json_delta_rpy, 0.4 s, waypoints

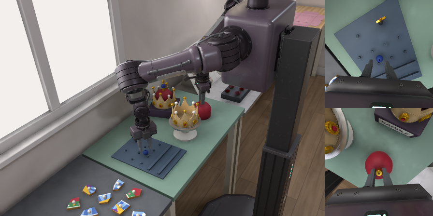R 360 -185 96, 1 0 -100, 70 -71 0, 20. L 424 243 55, 0 0 -100, -52 -86 0, 34. Base. Camera -296 1084 966, 49 -68 -54, -83 -56 -5

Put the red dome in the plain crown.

{"right": {"position": {"x": 0.0, "y": 0.1, "z": -0.7}, "rotation": {"roll": -0.2, "pitch": 0.5, "yaw": 0.1}, "grip": 0.13}, "left": {"position": {"x": -0.1, "y": -0.1, "z": 0.1}, "rotation": {"roll": -0.1, "pitch": 0.0, "yaw": -0.2}}, "base": {"forward": -0.5, "left": 0.0, "turn_left": 0.0}}
